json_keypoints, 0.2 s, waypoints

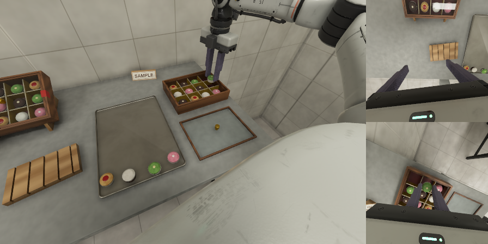R 526 -446 72, 0 0 -100, -99 -10 0, 34. L 484 290 202, 0 0 -100, 0 -100 0, 128. Head -33 49. Camera 135 -43 409, 55 -36 -76, -55 -84 0
{"right": {"points": [526.0, -445.3, 192.1, 553.1, -442.7, 72.2, 499.2, -448.3, 72.1]}, "left": {"points": [483.9, 289.6, 321.8, 483.9, 215.6, 201.9, 483.8, 363.6, 201.8]}, "head": [-0.583, 0.858]}

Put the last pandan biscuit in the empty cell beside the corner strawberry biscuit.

{"right": {"points": [526.5, -444.8, 186.1, 552.7, -442.3, 66.1, 499.9, -448.3, 66.2]}, "left": {"points": [483.6, 290.8, 321.7, 483.7, 216.7, 201.8, 483.5, 364.7, 201.7]}, "head": [-0.578, 0.858]}
